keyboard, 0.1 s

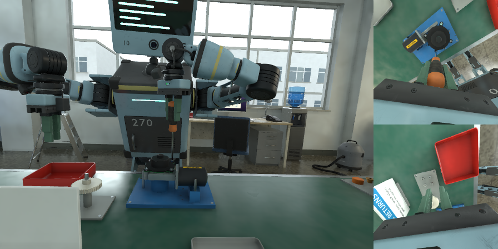R -384 131 535, 0 100 0, -3 0 100, 19. L -43 70 628, 1 100 1, -71 0 70, 29. Base. Camera 318, 1 15 99, 100 -4 0

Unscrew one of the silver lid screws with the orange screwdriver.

L> d1 q12 x29
